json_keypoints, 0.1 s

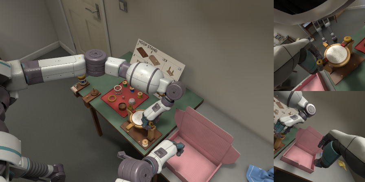R 667 -324 323, 34 3 -94, 88 34 33, 56, tips 21 20 153, 30 96 155, 6 96 154. L 707 -60 183, -1 1 -100, 99 17 -1, 21, tips 21 -36 153, 34 -77 154, 9 -79 155. Base. Camera 430 -628 1164, 22 62 -75, 93 -36 -3
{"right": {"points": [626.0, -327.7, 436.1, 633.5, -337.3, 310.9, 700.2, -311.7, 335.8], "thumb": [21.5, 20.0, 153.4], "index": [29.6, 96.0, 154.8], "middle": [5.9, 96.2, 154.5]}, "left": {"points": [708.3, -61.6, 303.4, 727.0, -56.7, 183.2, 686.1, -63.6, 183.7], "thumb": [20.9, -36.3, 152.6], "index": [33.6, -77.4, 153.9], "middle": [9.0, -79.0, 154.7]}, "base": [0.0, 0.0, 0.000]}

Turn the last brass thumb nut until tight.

{"right": {"points": [625.8, -327.9, 436.3, 633.4, -337.4, 311.1, 699.8, -311.9, 335.9], "thumb": [21.5, 20.2, 153.4], "index": [29.6, 96.2, 154.8], "middle": [5.9, 95.7, 154.5]}, "left": {"points": [708.2, -61.5, 304.3, 725.5, -55.4, 184.1, 687.3, -65.0, 184.6], "thumb": [21.0, -35.3, 152.6], "index": [33.6, -78.4, 153.9], "middle": [9.0, -80.0, 154.7]}}
